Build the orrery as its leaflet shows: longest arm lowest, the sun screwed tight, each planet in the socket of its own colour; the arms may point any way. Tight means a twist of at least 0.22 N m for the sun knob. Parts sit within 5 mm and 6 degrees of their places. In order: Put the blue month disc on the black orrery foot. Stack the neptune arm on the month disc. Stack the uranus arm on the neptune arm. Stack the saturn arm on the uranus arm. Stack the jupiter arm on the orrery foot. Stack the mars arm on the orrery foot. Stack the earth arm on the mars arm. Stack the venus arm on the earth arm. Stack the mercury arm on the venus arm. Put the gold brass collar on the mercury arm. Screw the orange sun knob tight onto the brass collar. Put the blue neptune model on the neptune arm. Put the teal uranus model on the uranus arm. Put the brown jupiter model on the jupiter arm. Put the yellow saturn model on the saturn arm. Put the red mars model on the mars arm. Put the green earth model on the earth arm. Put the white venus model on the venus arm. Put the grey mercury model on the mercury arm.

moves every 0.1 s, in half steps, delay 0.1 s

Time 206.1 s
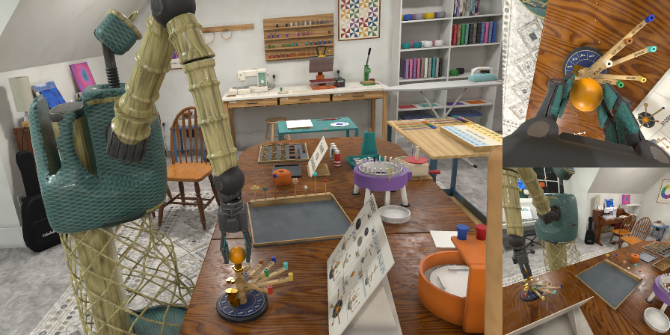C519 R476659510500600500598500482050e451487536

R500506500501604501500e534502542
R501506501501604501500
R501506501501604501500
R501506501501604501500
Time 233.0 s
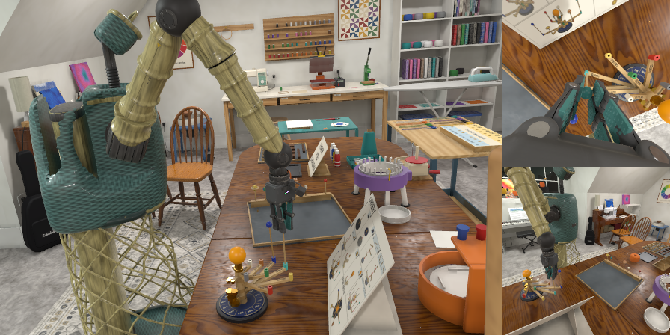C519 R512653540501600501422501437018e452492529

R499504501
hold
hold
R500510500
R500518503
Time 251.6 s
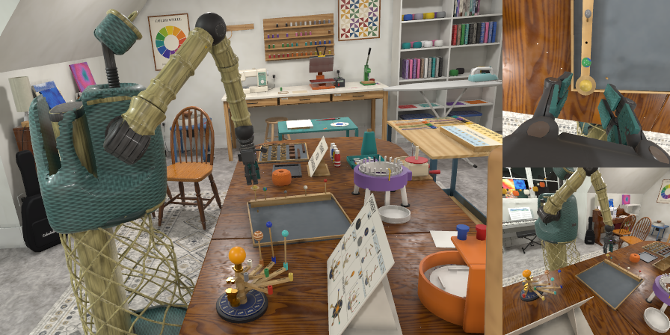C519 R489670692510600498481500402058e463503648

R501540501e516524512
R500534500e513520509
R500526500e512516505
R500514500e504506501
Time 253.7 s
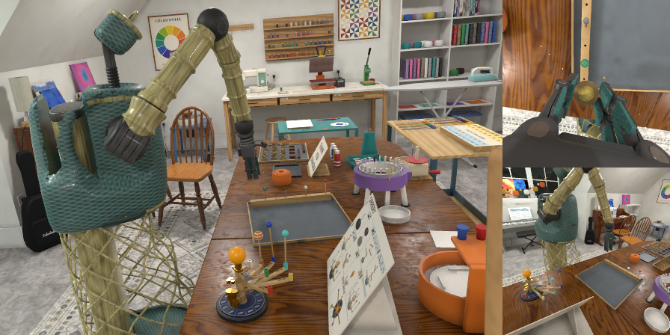C519 R490653689510599499481501402039e463493631

R508416435e486446385
R512436416500502500500e488454386
R514454402e487464390
R516472393499502501500e488472397
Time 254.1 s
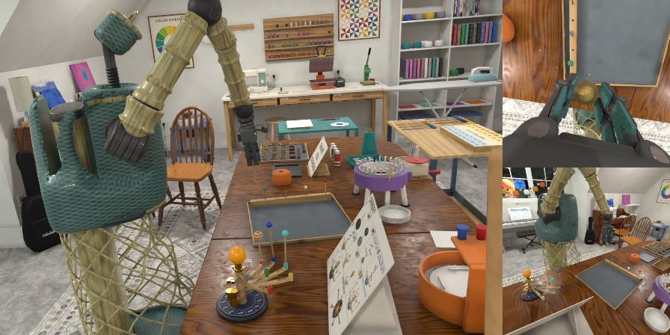C519 R492639674510599499481501402039e460483607

R516484390e490478404
R516492390497502500500e490484407
R516492390e485486407
R516494387497504500500e482490405
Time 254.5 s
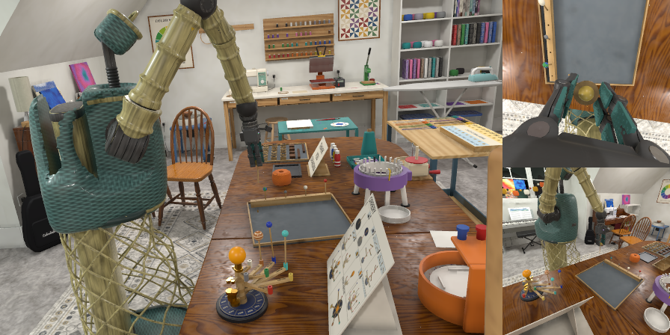C519 R495635651510600499480501402039e458479587

R516494387e480492403
R516494387e476494402
R516494387499502499500e472496401
R516494387
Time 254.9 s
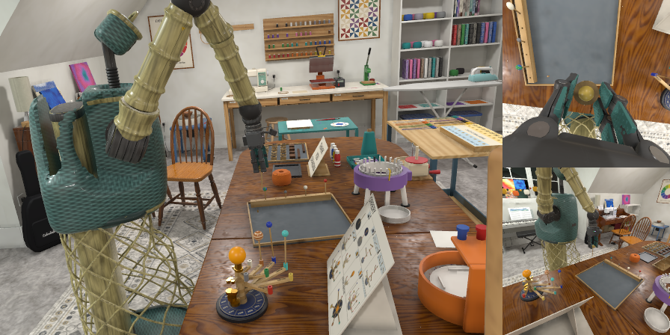C519 R500633623510599499478501402039e453479565

R515494389497502500500
R518492389e463508398
R518494389497504500500e460514396
R516494387e456516400
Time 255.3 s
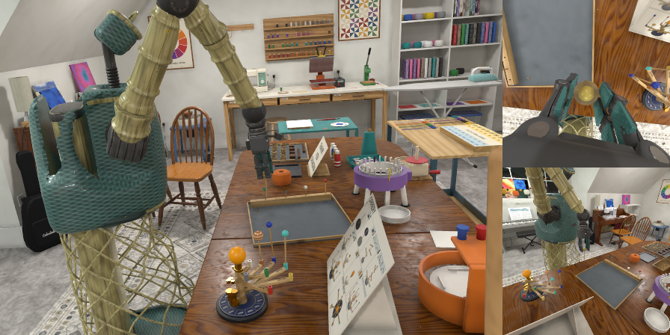C519 R503631602510600499477501403039e446481542

R516494387
R516492387497502500500
R516494390e447520419
R514496407497502500500e456504457
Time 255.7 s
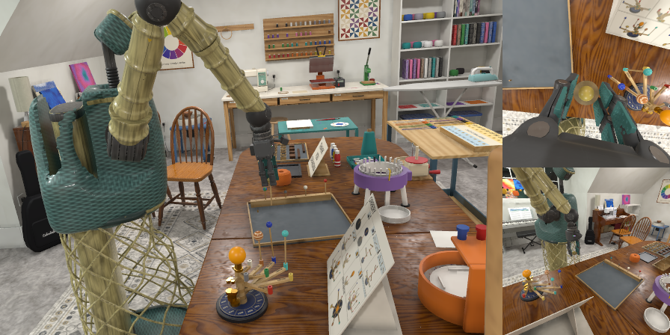C519 R507629575510600498476501403039e436486522

R511498423e469466534
R513494433497502500500e479446576
R512490427e482452573
R513490409499502499500e484468553
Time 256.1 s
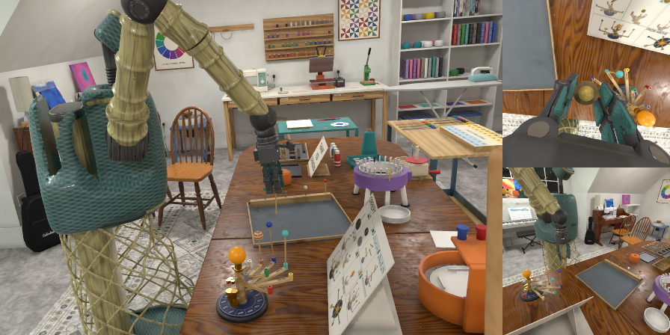C519 R509628558509600498475500403039e431478532

R515498389e490486520
R519510382500502500500e497502494
R518528392e513512485
R514544405497502500500e526526472
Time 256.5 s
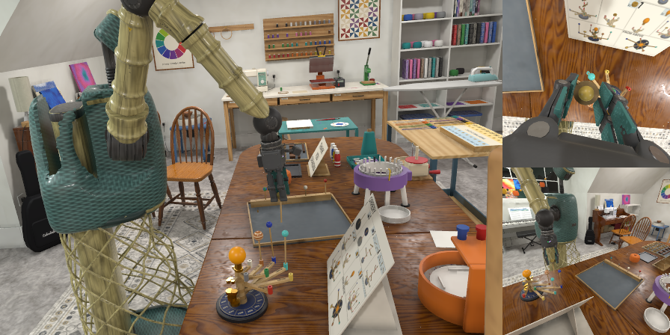C519 R513628537510600499473502404039e431479531

R511566423e542536466
R509588440497502500500e558546469
R507600460e567546483
R505598480e568544491
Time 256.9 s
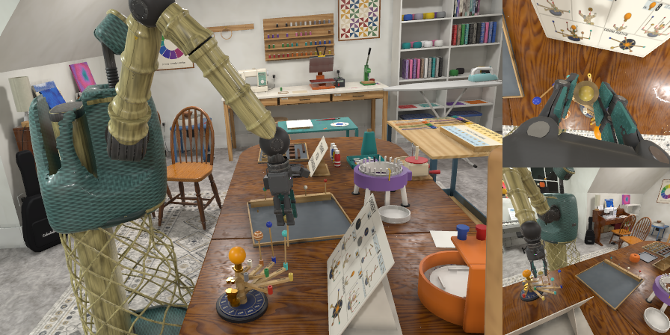C519 R515644521509600498472501404039e443489524

R500572497e552532499
R499542504
R497518506
hold
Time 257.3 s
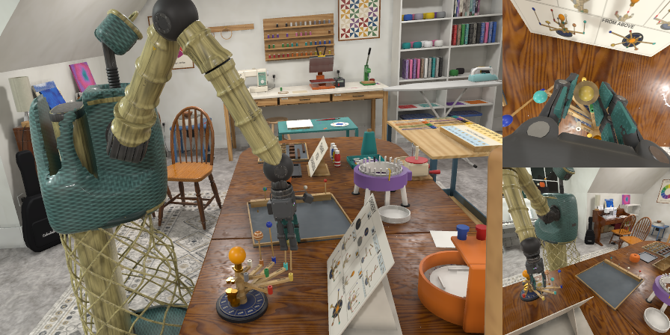C519 R515657519509600497472500404039e452495524

hold
hold
hold
hold
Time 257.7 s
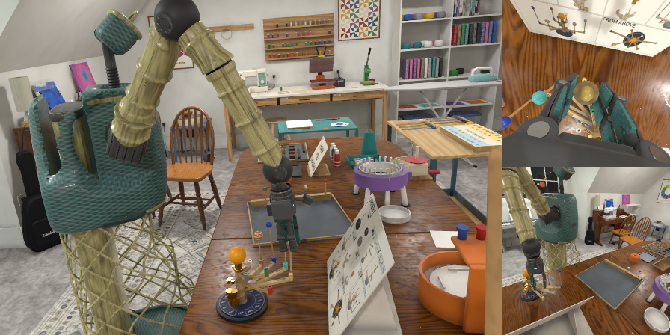C519 R515657519509600497472500404039e452495524

hold
hold
hold
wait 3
R496504502500500497500
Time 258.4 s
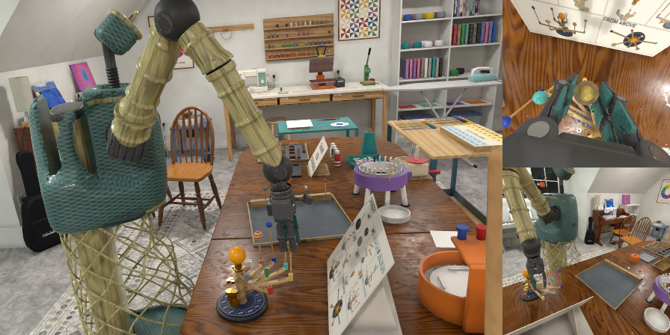C519 R515657520509600497472500404039e452495524

R493506502500500494500
R493506502
R494506503500500497500
R497508503
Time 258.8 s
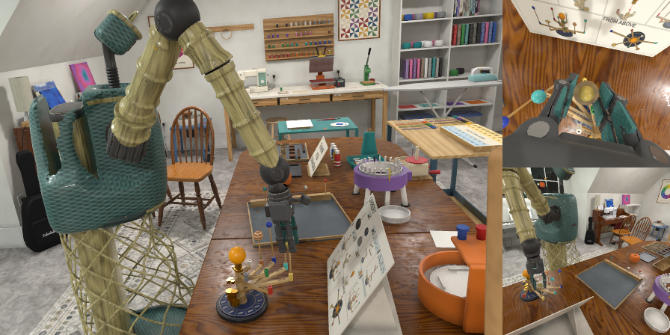C519 R514658520512599497472501404039e452494525

R500508503499500499500
R500508503
R499510501
R500510500
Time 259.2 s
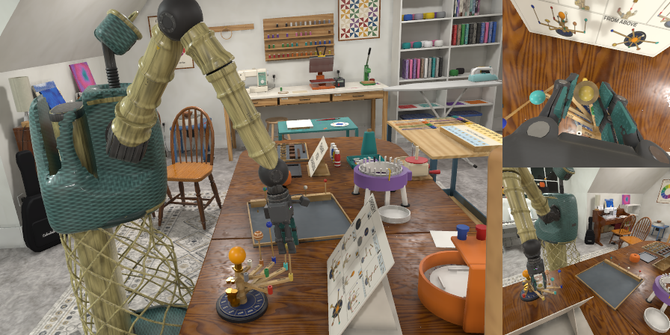C519 R514660520513599497472500404039e454495526

R500508500
hold
hold
hold
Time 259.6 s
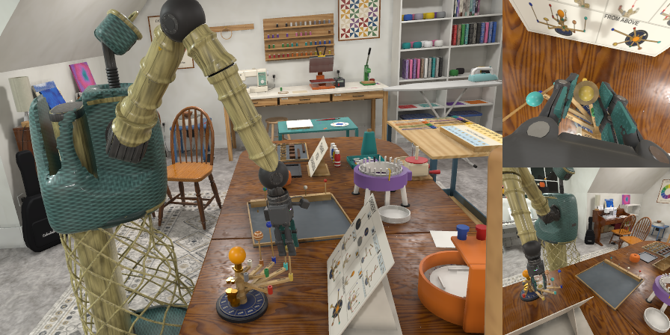C519 R514661520513599497472501404039e455495526

hold
R500510500
R500518500
R499520501
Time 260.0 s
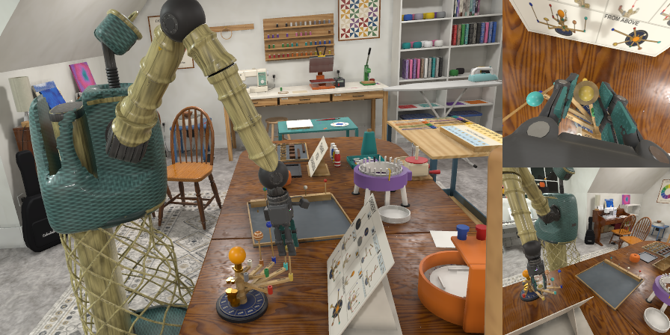C519 R514662520513599497472501404039e456496526

R499516501500500500515
R500508503
hold
R500504500
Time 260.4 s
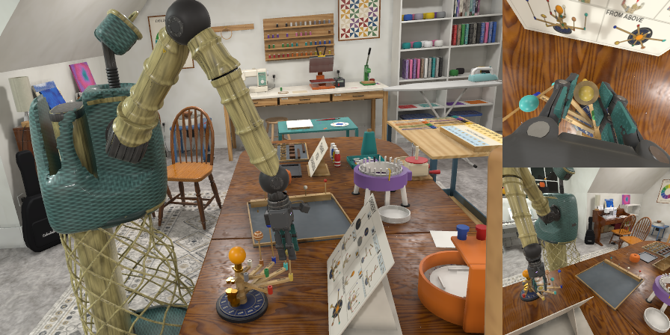C519 R514664520513599497472501404039e458497526

hold
hold
hold
hold
